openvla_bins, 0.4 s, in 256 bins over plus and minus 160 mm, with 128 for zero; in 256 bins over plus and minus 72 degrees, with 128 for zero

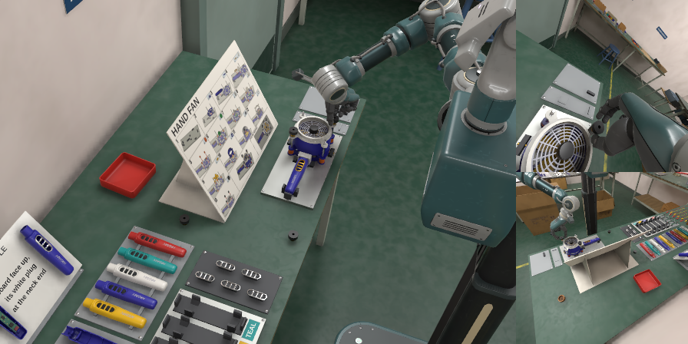R 219 -159 1704, -2 68 73, 53 -61 59, 29, tips 15 25 125, 24 69 125, 6 69 125, -10 41 64, -22 40 58. Base. Camera 1963, 5 -69 -72

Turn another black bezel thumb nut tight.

129 127 129 129 76 73 77 128 128 128 128 128 128 128 128 128 128 127 129 128 128 128 128 128 128
